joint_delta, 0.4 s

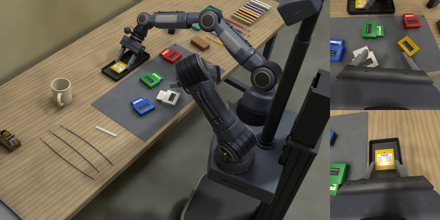R joints 9 65 11 43 16 65 92, 703 -115 25, 18 68 -71, 97 -25 0, 56. L joints -20 39 36 126 70 -48 111, 398 -89 73, 65 -32 -69, -43 -90 1, 97. Torso joints 458. Base. Camera -41 1227 1340, 25 -64 -73, -91 -42 6

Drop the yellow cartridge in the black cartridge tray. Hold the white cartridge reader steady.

R502505500500501497496515 L492500499502511481517500 B500500500
